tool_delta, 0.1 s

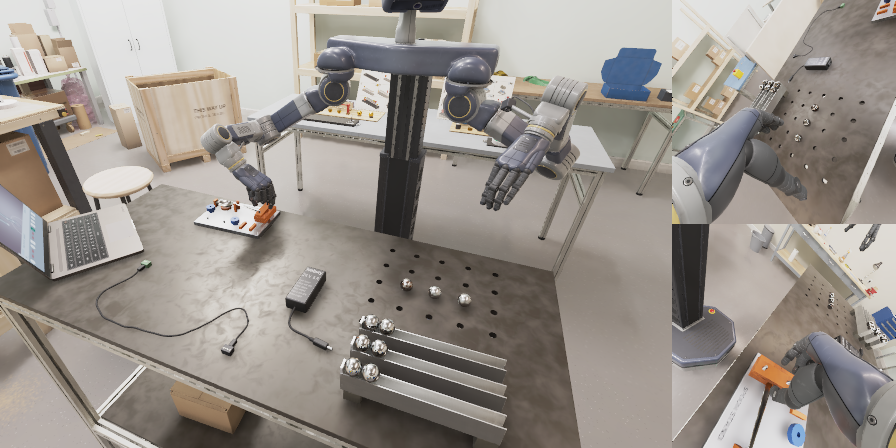R -229 585 984, 2 100 1, 95 -1 -32, 23, tips 15 21 125, 15 73 125, 6 44 74, -10 40 65, -22 39 59. L 384 403 730, 0 100 0, 80 0 60, 96, tips 15 12 123, 21 -106 124, 4 -106 125, -13 -107 122, -28 -104 102. Base. Camera 645, 0 56 83, 100 -1 0

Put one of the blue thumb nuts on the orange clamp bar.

R494496480500500510501t500500500i500500500m500500500r500500500l500500500 B500500500
